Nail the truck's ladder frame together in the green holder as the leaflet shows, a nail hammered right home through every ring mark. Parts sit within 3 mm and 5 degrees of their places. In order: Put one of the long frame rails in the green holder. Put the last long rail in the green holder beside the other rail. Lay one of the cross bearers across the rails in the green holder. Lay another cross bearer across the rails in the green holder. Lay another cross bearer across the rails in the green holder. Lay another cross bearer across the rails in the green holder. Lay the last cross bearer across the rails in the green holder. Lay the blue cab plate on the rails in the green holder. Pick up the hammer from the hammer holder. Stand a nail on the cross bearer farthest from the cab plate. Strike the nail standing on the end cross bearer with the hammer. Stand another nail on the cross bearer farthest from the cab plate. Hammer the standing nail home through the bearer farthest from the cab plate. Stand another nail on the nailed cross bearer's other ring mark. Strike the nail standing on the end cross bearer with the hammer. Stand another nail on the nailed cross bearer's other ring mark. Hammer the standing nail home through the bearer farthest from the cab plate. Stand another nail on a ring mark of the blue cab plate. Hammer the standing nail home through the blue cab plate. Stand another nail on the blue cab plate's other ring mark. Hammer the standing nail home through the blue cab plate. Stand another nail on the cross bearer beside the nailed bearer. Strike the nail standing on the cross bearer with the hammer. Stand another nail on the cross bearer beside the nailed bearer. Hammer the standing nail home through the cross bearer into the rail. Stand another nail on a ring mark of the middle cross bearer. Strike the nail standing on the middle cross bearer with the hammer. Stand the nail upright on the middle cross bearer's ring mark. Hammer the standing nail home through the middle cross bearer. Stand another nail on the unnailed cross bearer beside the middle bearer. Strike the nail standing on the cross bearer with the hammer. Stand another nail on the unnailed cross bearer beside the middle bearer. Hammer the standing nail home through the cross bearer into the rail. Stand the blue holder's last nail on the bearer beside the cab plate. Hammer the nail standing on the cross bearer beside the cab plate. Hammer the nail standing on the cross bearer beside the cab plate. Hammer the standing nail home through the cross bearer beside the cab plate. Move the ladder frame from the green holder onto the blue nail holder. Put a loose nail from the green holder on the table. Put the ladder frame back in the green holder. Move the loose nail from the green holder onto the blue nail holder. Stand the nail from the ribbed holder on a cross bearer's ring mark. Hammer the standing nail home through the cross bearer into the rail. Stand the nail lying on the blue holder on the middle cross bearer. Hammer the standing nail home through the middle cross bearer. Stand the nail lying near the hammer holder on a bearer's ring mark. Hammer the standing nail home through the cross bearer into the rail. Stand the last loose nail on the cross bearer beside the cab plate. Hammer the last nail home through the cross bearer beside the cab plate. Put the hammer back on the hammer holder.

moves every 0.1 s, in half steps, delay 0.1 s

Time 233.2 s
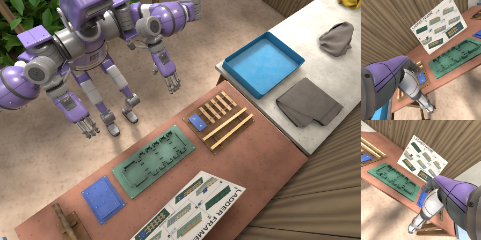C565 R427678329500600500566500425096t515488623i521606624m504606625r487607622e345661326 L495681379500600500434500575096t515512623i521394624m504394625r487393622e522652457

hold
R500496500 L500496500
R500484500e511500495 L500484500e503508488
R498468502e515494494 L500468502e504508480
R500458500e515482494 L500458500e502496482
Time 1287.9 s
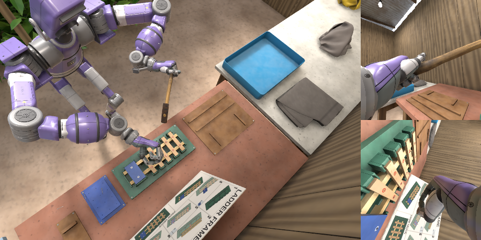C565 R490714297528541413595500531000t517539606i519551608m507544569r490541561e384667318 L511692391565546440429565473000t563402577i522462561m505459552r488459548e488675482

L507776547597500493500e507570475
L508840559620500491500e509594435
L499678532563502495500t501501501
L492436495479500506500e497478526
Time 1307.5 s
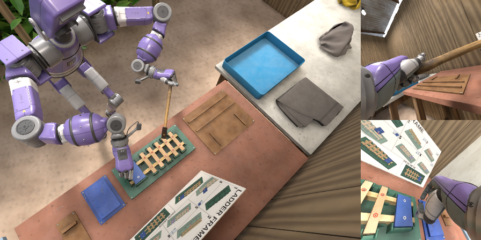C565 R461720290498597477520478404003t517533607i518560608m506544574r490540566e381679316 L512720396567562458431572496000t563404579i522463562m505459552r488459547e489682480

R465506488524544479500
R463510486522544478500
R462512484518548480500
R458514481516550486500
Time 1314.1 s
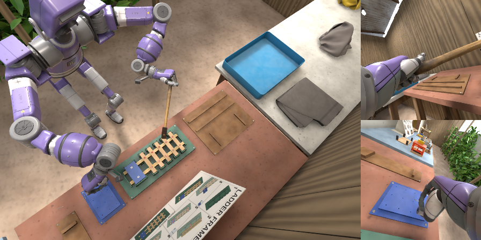C565 R434728275507599488413500450000t518540607i520551608m506544568r490541561e381678316 L512721396567562458431572496000t563404579i522463562m505459552r488459547e489682480

hold
hold
R507494507500486500500 L500498498500502516500
R517488512500472500500 L503496494504506533500
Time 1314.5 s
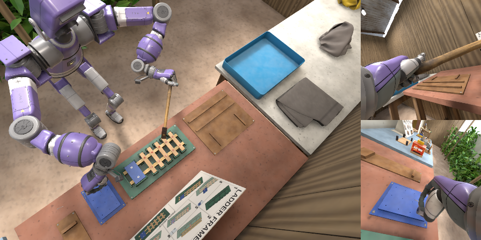C565 R434728275507599488414500449000t518540607i520551608m506544568r490541561e380678315 L512721396566563458430571497000t563404579i522463562m505459552r488459547e489681481

R526484517500460500500 L503492492507510545500
R532482520500452500500 L505494492508512553500e486464537
R532480520500448500500 L505494490508512555500
R532480520500448500500 L505494489510512557500
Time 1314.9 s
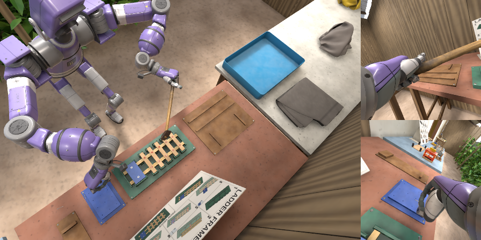C565 R440725279510599491434500425000t518540607i520551608m506544568r490541561e377675314 L512721394538584461410544507000t563404579i522463562m505459552r488459547e486674487

R534482518500448500500 L505496489510512559500
R534482518498448504500e488486497 L505496489510512557500
R534484518493450507500e492480499 L505496489510514557500e502478484
R532486516491452511500 L506498487510514557500
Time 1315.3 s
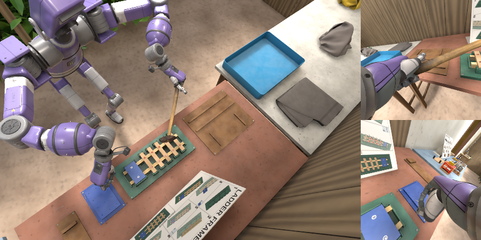C565 R447721283511599493468497405000t518540607i520551608m506544568r490541561e374673314 L512721392496595469402502518000t564404579i522462562m505459552r488459547e486669486

R533488514486452515500 L507498487508512557500
R531494511482454518500 L505504489508512557500
R531492509480456520500 L505502489508512555500
R529494509478458520500 L503502488508510551500
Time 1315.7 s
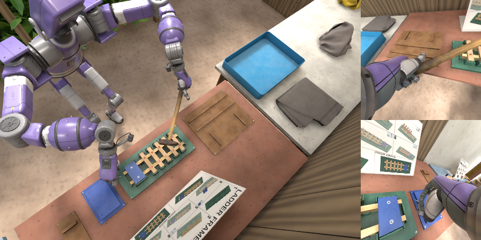C565 R454718286502599484504484401000t518540607i520551608m506544568r490541561e376671314 L512721390455587481412460525000t564404578i522462563m505459552r488459547e489668476

R527496509476462521500 L503502490506508541500
R529496509476460521500e513490506 L501502492503506530500
R529496509476460521500e511486505 L500500496e503502474
R523496507474462521500i500497498e508490505 Le499494492
